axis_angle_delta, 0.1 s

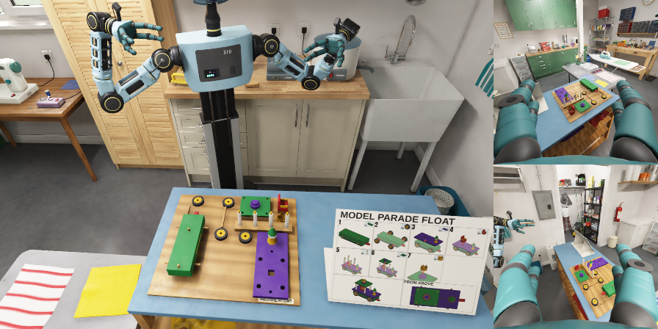R 273 -271 604, 72 68 -16, 68 -73 -2, 112, tips 19 -66 131, 19 66 131, -19 66 131, -19 -66 131. L 399 338 501, 60 -79 -16, -80 -59 -7, 112, tips 19 66 131, 19 -66 131, -19 -66 131, -19 66 131. Base. Camera 1374 -210 945, -73 18 -66, 27 96 -4

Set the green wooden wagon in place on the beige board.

right position: 0.3 -0.2 -0.1; rotation: 0.39 0.77 0.51 0.1
left position: 0.3 -0.2 0.0; rotation: 0.47 0.86 -0.21 0.1
base: 4.8 -1.4 5.5
